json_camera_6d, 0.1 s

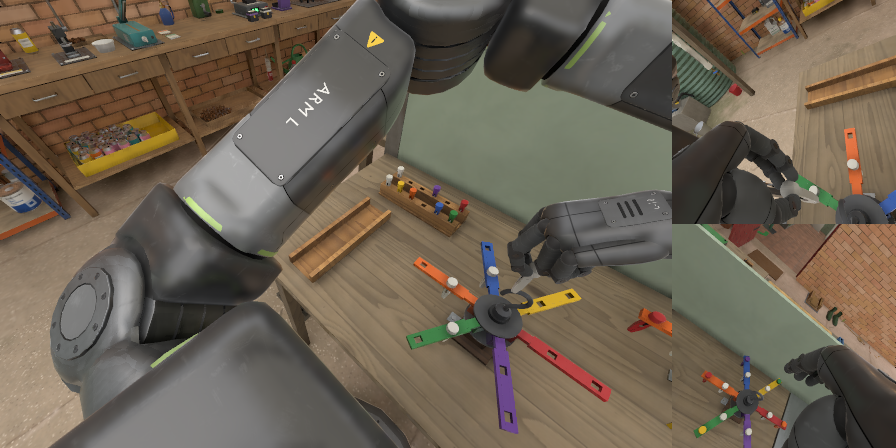R 495 37 60, 2 66 75, 71 -54 45, 96, tips 15 -12 123, 21 106 124, 4 106 125, -13 107 122, -28 104 102. L 259 52 345, 2 65 76, 95 22 -21, 10, tips 15 -35 124, 23 -59 125, 6 -61 125, -10 -42 56, -22 -42 51. Base. Head 45 48. Camera 588, -2 -66 -75
{"right": {"position": [0.495, 0.037, 0.060], "rotation": [-0.706, -0.525, 0.476, 0.708, -0.542, 0.453], "gripper": 0.096, "thumb": [0.015, -0.012, 0.123], "index": [0.021, 0.106, 0.124], "middle": [0.004, 0.106, 0.125], "ring": [-0.013, 0.107, 0.122], "little": [-0.028, 0.104, 0.102]}, "left": {"position": [0.259, 0.052, 0.345], "rotation": [0.302, -0.731, 0.613, 0.953, 0.217, -0.210], "gripper": 0.010, "thumb": [0.015, -0.035, 0.124], "index": [0.023, -0.059, 0.125], "middle": [0.006, -0.061, 0.125], "ring": [-0.010, -0.042, 0.056], "little": [-0.022, -0.042, 0.051]}, "base": [0.000, 0.000, 0.000], "head": [0.786, 0.839]}

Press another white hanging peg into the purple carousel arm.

{"right": {"position": [0.495, 0.037, 0.060], "rotation": [-0.706, -0.524, 0.476, 0.708, -0.542, 0.453], "gripper": 0.096, "thumb": [0.015, -0.012, 0.123], "index": [0.021, 0.106, 0.124], "middle": [0.004, 0.106, 0.125], "ring": [-0.013, 0.107, 0.122], "little": [-0.028, 0.104, 0.102]}, "left": {"position": [0.263, 0.094, 0.315], "rotation": [0.096, -0.754, 0.650, 0.995, 0.061, -0.076], "gripper": 0.000, "thumb": [0.015, -0.047, 0.120], "index": [0.023, -0.054, 0.123], "middle": [0.006, -0.055, 0.123], "ring": [-0.010, -0.042, 0.056], "little": [-0.021, -0.041, 0.051]}, "base": [0.000, 0.000, 0.000], "head": [0.784, 0.838]}
